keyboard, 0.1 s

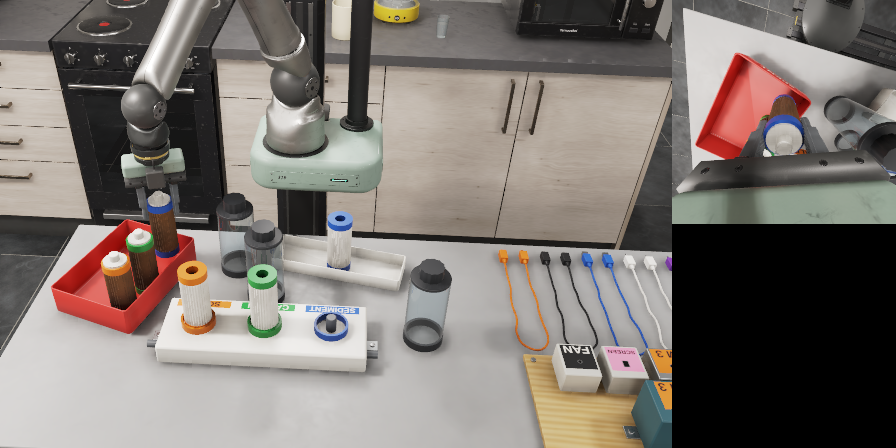R -325 765 1078, 0 100 0, 96 0 29, 46. Base. Camera 911, 1 59 81, 100 -2 0

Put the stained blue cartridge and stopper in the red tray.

> a1 f9 x5
